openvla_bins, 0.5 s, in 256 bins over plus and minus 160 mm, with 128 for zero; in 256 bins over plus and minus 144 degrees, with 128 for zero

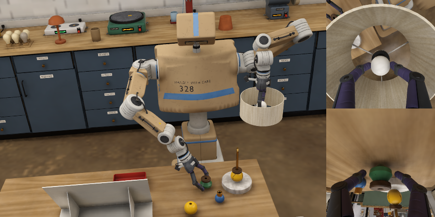R 196 351 1948, 58 78 22, 37 -50 79, 67, tips 0 -42 146, 0 41 147. L 464 -21 1943, 6 86 50, 38 -49 78, 40, tips 0 28 146, 0 -29 147. Base. Camera 1328, -7 -86 -51

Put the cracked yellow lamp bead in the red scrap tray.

113 106 121 128 128 128 141 128 127 128 128 129 128 128 128 128 128 128 128 51 128 128 128 128 128 128 128 128 128
